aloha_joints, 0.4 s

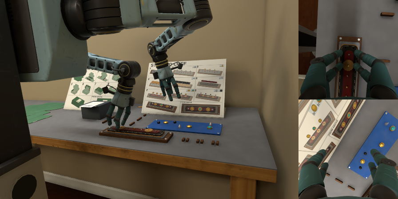R joints 97 46 -112 94 -100 77 21, 529 -269 120, 12 -21 -97, -87 -50 0, 104, tips 19 -60 132, 19 60 132, -19 61 132, -19 -60 132. L joints 73 -18 -104 75 -102 98 96, 305 -99 49, 0 34 -94, 100 0 0, 25, tips 19 21 131, 19 -21 131, -19 -21 131, -19 21 131. Torso joints 721. Base. Camera -368 -504 293, 91 35 -20, 35 -94 -6
[1.266, -0.320, -1.816, 1.301, -1.783, 1.706, 1.684, 0.23, 0.019, 0.021, 0.131, 0.019, -0.021, 0.131, -0.019, -0.021, 0.131, -0.019, 0.021, 0.131, 1.687, 0.799, -1.949, 1.641, -1.749, 1.350, 0.359, 0.93, 0.019, -0.060, 0.132, 0.019, 0.060, 0.132, -0.019, 0.061, 0.132, -0.019, -0.060, 0.132, 0.721, 0.000, 0.000, 0.000]

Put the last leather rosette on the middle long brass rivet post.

[1.325, -0.293, -1.757, 1.373, -1.744, 1.763, 1.694, 0.23, 0.019, 0.022, 0.131, 0.019, -0.021, 0.130, -0.019, -0.020, 0.131, -0.019, 0.021, 0.131, 1.687, 0.799, -1.949, 1.641, -1.749, 1.350, 0.360, 0.63, 0.019, -0.042, 0.127, 0.019, 0.043, 0.129, -0.019, 0.043, 0.129, -0.019, -0.042, 0.128, 0.721, 0.000, 0.000, 0.000]
